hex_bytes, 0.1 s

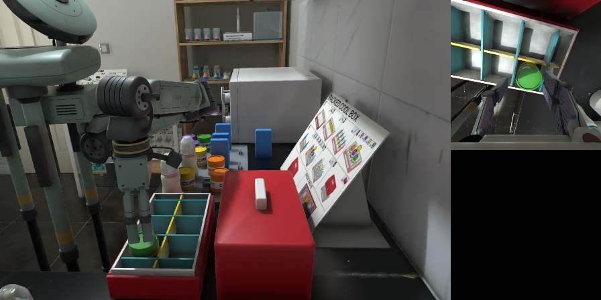R -171 341 520, -1 100 0, 16 0 -99, 67. Base. Camera 451, -1 35 94, 100 3 0

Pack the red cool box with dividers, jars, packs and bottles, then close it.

8377287657FD8007C6719800800800
